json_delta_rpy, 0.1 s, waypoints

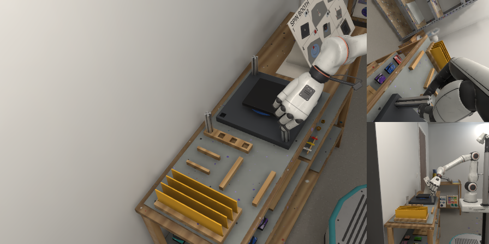R 500 205 135, 44 -2 -90, 1 100 -1, 4, tips 22 49 176, 23 84 177, 9 64 89, -14 61 80, -31 59 72. Base. Camera 158 1031 1159, 47 -48 -74, -81 -57 -15

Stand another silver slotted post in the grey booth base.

{"arm": {"position": {"x": -2.9, "y": -4.3, "z": -1.9}, "rotation": {"roll": 2.4, "pitch": -1.2, "yaw": -0.2}, "grip": 0.00, "thumb": {"thumb_x": 1.0, "thumb_y": 14.0, "thumb_z": -4.2}, "index": {"index_x": 2.0, "index_y": -13.7, "index_z": -4.8}, "middle": {"middle_x": -0.1, "middle_y": 0.0, "middle_z": 0.6}, "ring": {"ring_x": -0.2, "ring_y": 0.2, "ring_z": 0.4}, "little": {"little_x": 1.3, "little_y": -0.6, "little_z": 0.0}}, "base": {"forward": 0.1, "left": -0.5, "turn_left": 0.0}}
